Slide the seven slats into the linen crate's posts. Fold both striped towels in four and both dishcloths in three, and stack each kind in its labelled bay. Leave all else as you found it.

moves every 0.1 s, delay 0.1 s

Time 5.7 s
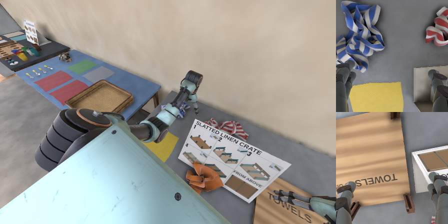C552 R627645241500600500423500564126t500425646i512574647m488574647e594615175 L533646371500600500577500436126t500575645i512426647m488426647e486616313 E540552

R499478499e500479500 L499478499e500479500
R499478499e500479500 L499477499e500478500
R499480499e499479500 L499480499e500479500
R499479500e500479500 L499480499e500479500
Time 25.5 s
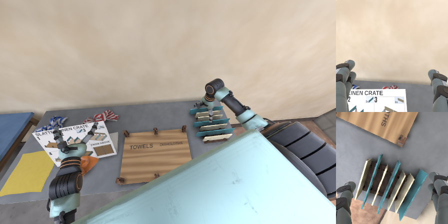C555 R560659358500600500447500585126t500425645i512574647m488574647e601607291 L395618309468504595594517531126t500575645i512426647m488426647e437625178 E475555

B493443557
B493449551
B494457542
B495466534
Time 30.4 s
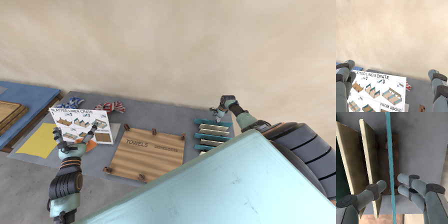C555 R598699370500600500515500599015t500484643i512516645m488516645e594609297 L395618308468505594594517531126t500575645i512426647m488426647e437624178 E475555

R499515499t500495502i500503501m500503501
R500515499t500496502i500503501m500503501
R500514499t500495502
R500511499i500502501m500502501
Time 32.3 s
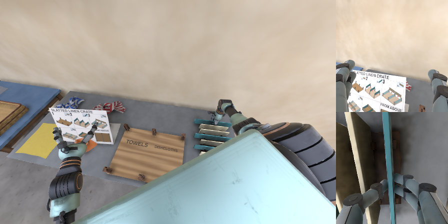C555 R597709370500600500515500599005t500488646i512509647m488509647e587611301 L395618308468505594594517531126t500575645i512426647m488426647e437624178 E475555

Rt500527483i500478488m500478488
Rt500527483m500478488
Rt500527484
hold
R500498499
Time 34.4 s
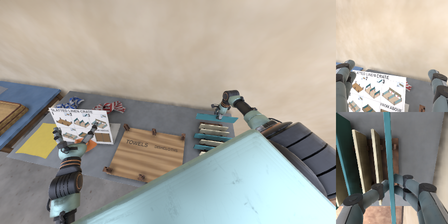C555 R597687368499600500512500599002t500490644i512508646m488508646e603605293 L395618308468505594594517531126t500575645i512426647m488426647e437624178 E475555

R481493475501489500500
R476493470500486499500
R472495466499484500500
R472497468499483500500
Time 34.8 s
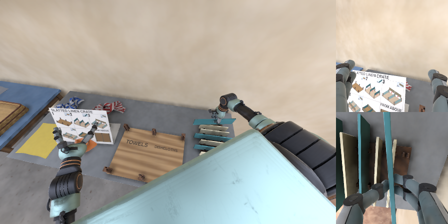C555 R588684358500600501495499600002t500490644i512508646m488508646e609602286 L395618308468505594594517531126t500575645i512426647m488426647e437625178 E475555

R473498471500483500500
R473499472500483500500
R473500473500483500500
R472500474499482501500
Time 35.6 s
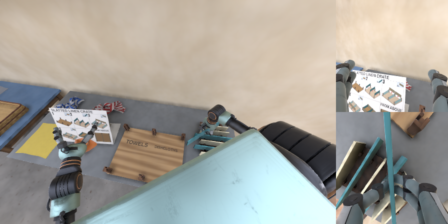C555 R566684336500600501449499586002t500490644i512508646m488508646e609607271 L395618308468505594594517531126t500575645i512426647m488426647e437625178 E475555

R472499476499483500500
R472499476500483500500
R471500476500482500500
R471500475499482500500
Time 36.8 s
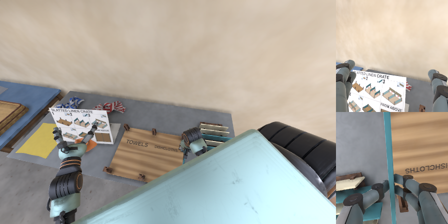C555 R528686302500600500403500526002t500490644i512508646m488508646e561625231 L395618309468505594593517531126t500575645i512426647m488426647e438625178 E475555

R498501497
R501500500500500500500
hold
hold
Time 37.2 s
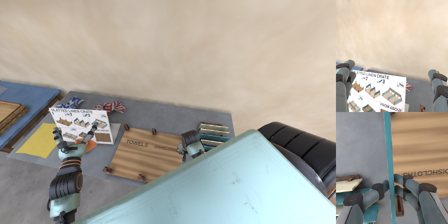C555 R526686300500600500403500523002t500490644i512508646m488508646e555624226 L395618308468505594594517531126t500575645i512426647m488426647e437625178 E475555

hold
R501499501 B500501500
R503500502 B500502500
R504500502 B499504501
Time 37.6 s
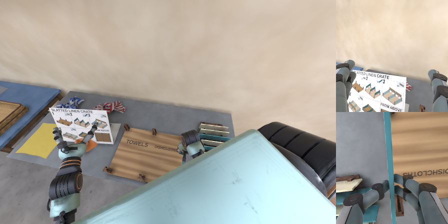C555 R527686300500600500403500523002t500490644i512508646m488508646e555624226 L395618309468505594594517531126t500575645i512426647m488426647e438625178 E475555

R505500503 B499506501
R506499503 B499507501
R507499504 B498508501
R509499505 B498510502
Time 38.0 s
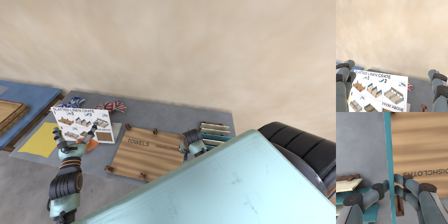C555 R529686302500600500403500523002t500490644i512508646m488508646e560625229 L395618309468505594594517531126t500575645i512426647m488426647e438625178 E475555

R511500506 B498511502
R511499506 B498512502
R512499508500501500500 B497513502
R513500508 B497514503
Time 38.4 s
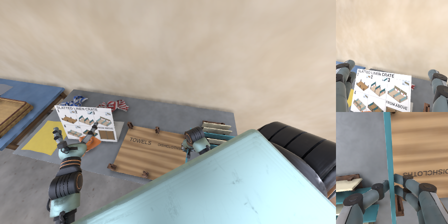C555 R533686304500600500403500523002t500490644i512508646m488508646e567625233 L395618308468505594594517531126t500575645i512426647m488426647e438625178 E475555

R514500508 B497515503
R514499508 B497516503
R515499508 B497516503
R515500508500501500500 B497516503
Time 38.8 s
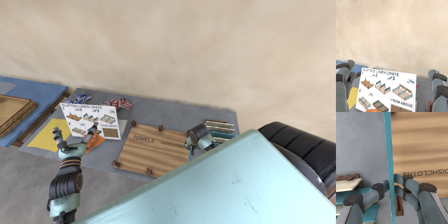C555 R539686308500600500403500524002t500490644i512508646m488508646e578624239 L395618309468505595594517531126t500575645i512426647m488426647e438624178 E475555

R516500509 B497517502
R516500509 B497517502
R515499509 B496517503
R515499508500501500500 B496516503
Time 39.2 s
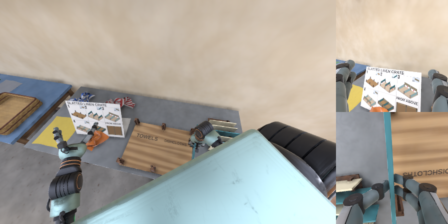C555 R546686312500600500403500525002t500490644i512508646m488508646e589622246 L395618309468505595594517531126t500575645i512426647m488426647e438624178 E475555

R515499508 B497516503
R515500507 B497515503
R514500508t500526485i500478488m500477487 B497515503
R512500507 B497514502
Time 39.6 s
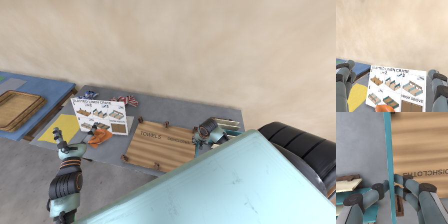C555 R552686315500600500403500526002t500490644i512508646m488508646e598617252 L395618308468505595594517531126t500575645i512426647m488426647e438624178 E475555

R511499506500501500500 B498513502
R511499506 B498512502
R511499506 B498511502
R509500505 B498510501
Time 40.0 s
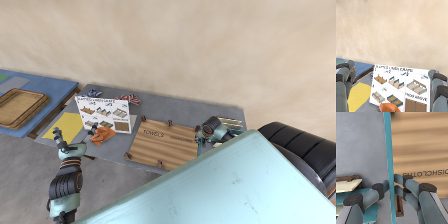C555 R557686318500600500404500527002t500490644i512508646m488508646e604613256 L395618309468505595594517531126t500575645i512426647m488426647e438624178 E475555

R508500504 B498508501
R506499503 B499507501
R505499503 B499505501
R504500502 B499504501
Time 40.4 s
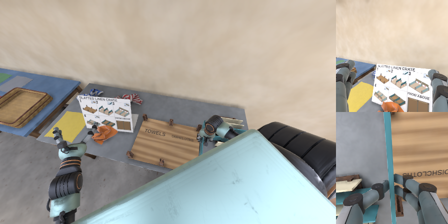C555 R560686320500600500404500527002t500490644i512508646m488508646e608610259 L395618309468505595594517531126t500575645i512426647m488426647e438625178 E475555

hold
hold
hold
R497501497500499500500
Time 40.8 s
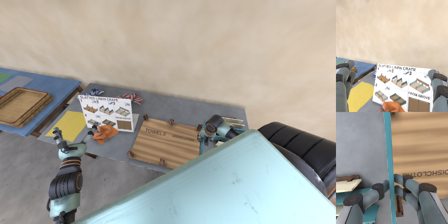C555 R561686321500600500404500527002t500490644i512508646m488508646e608609260 L395618309468505595594517531126t500575645i512426647m488426647e437625178 E475555

R494503495500498500500
R492504494500497500500
R492503494500497500500
R495502496
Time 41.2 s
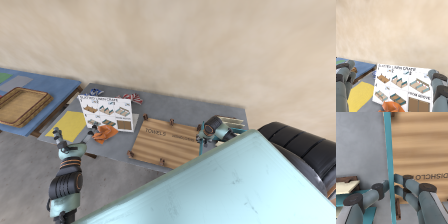C555 R558688319500600500403500524002t500490644i512508646m488508646e605611257 L395618309468505594594517531126t500575645i512426647m488426647e437625178 E475555

R499500499500499500500
hold
hold
hold
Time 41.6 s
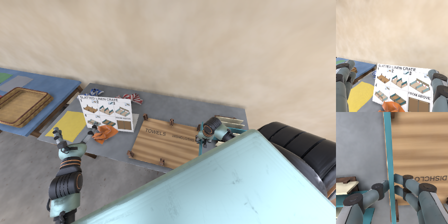C555 R558688318500600500403500522002t500490644i512508646m488508646e604613256 L395618308468505594594517531126t500575645i512426647m488426647e437624178 E475555

hold
R499502498
R499504498
hold
R500500499
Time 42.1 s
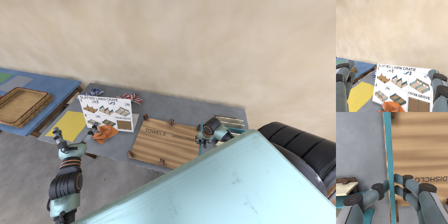C555 R557689318500600500403500522002t500490644i512508646m488508646e603613255 L395618309468505594594517531126t500575645i512426647m488426647e437624178 E475555

hold
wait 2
R500500500500501500500
hold
R500501500
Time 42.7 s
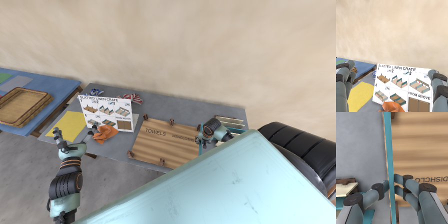C555 R557689318500600500403500523002t500490644i512508646m488508646e603613255 L395618309468505594594517531126t500575645i512426647m488426647e437625178 E475555

R500502499
R500502499
R500503499
R500503500
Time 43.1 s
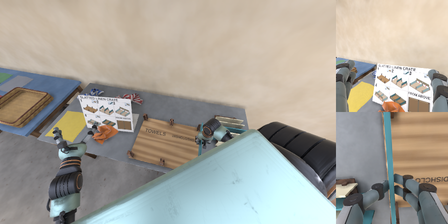C555 R557690317500600500403500523002t500490644i512508646m488508646e602614255 L395618309468505594594517531126t500575645i512426647m488426647e437625178 E475555

R501503500
R501503500
R500503499
R500502500
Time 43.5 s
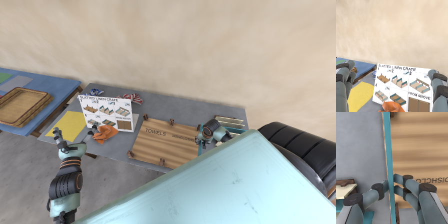C555 R558692317500600500403500523002t500490644i512508646m488508646e602614254 L395618309468505594594517531126t500575645i512426647m488426647e437625178 E475555

hold
hold
R500499499
hold
R500499498
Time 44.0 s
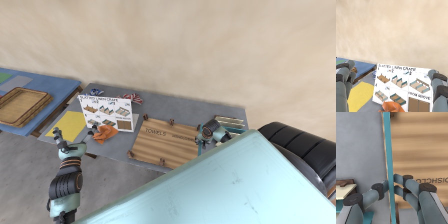C555 R557692317500600500403500523002t500490644i512508646m488508646e601615254 L395618309468505594594517531126t500575645i512426647m488426647e437624178 E475555

hold
hold
R499500499
hold
hold
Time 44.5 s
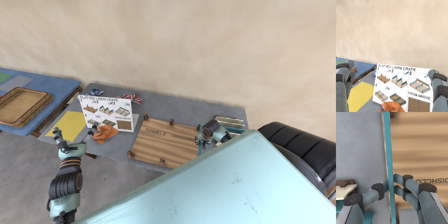C555 R557692317500600500403500523002t500490644i512508646m488508646e601615253 L395618308468505594594517531126t500575645i512426647m488426647e437625178 E475555

hold
R500501499499500500500
R500502500
R500503500498500500500
R500504499
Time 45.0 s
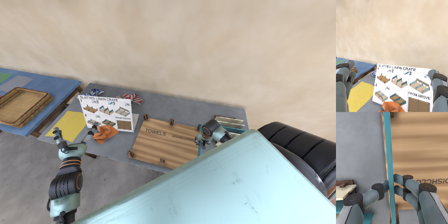C555 R557692317500600499403500523002t500490644i512508646m488508646e600615254 L395618308468505594594517531126t500575645i512426647m488426647e437624178 E475555

R501506499499500501500
R501508498
R500508497
R500508497
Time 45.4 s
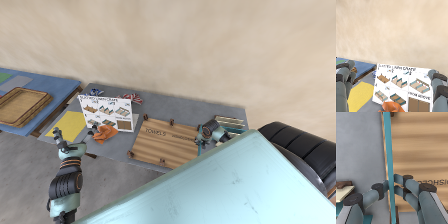C555 R557695318499600498403500523002t500490644i512508646m488508646e599616254 L395618308468505594594517531126t500575645i512426647m488426647e437624178 E475555

R500508497
R500509497
R500509497
R500508498
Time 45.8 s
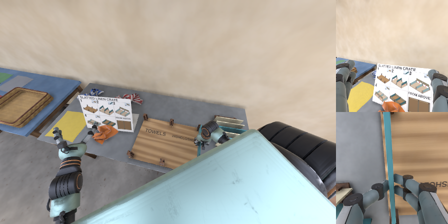C555 R557698317499600498403500523002t500490644i512508646m488508646e597618253 L395618308468505594594517531126t500575645i512426647m488426647e437624178 E475555

R500508497
R500508496
R500506497
hold
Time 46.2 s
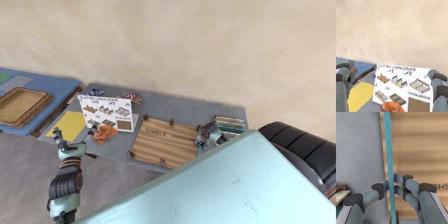C555 R557702317499600498403500523002t500490644i512508646m488508646e595619253 L395618308468505594594517531126t500575645i512426647m488426647e437624178 E475555

hold
hold
R500502497
R500504497501500499500
R500505497502500499500
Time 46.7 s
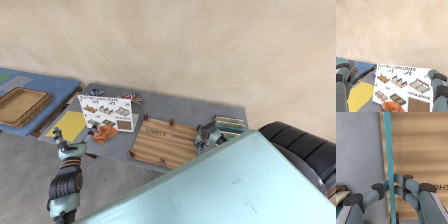C555 R557702318499600498403500523002t500490644i512508646m488508646e594619253 L395618308468505594594517531126t500575645i512426647m488426647e437624178 E475555

R500505497
R500506498
R500506498
R500506498
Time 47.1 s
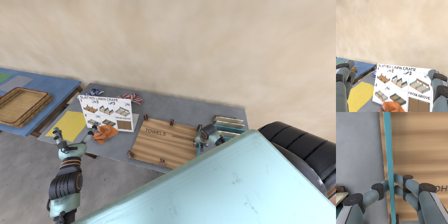C555 R557705317500600500403500523002t500490644i512508646m488508646e593620252 L395618309468505594594517531126t500575645i512426647m488426647e437625178 E475555

R500506498
R500505499
R500505499
R500505498
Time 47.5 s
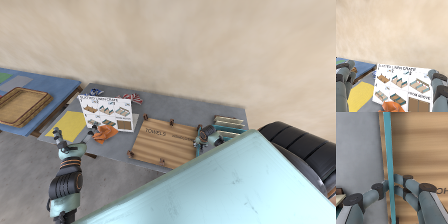C555 R557707317500600500403500523002t500490644i512508646m488508646e592621251 L395618308468505594594517531126t500575645i512426647m488426647e437625178 E475555

R500504499
hold
hold
hold
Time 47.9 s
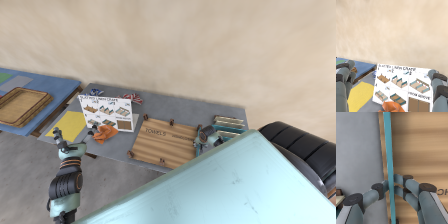C555 R557708317500600500403500523002t500490644i512508646m488508646e591621252 L395618309468505594594517531126t500575645i512426647m488426647e437625178 E475555

R500504499
R500505499
R500506499
R500507499
hold
Rt500527484m500478489
